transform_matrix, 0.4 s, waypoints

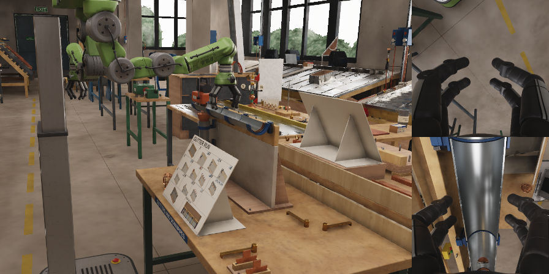R 608 -156 386, 1 0 -100, -100 0 -1, 82, tips 18 -49 147, 18 49 147, -18 49 147, -18 -49 147. L 32 590 352, 0 0 -100, -82 57 0, 33, tips 19 24 146, 18 -25 147, -18 -24 147, -18 24 147. Base. Camera -137 -1767 647, 37 90 -22, 93 -37 2
right matrix: -0.002 -1.000 0.009 0.608 -1.000 0.002 -0.003 -0.156 0.003 -0.009 -1.000 0.386; gripper: 0.082; thumb: 0.018 -0.049 0.147; index: 0.018 0.049 0.147; middle: -0.018 0.049 0.147; ring: -0.018 -0.049 0.147
left matrix: -0.573 -0.820 -0.005 0.032 -0.820 0.573 -0.002 0.590 0.005 0.002 -1.000 0.352; gripper: 0.033; thumb: 0.019 0.024 0.146; index: 0.018 -0.025 0.147; middle: -0.018 -0.024 0.147; ring: -0.018 0.024 0.147
base: 0.000 0.000 0.000

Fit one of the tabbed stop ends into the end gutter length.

right matrix: -0.002 -1.000 0.007 0.607 -1.000 0.002 -0.002 -0.156 0.002 -0.007 -1.000 0.393; middle: -0.018 0.050 0.147
left matrix: -0.573 -0.820 -0.005 0.032 -0.820 0.573 -0.002 0.590 0.004 0.002 -1.000 0.352; index: 0.018 -0.026 0.147; middle: -0.018 -0.023 0.146
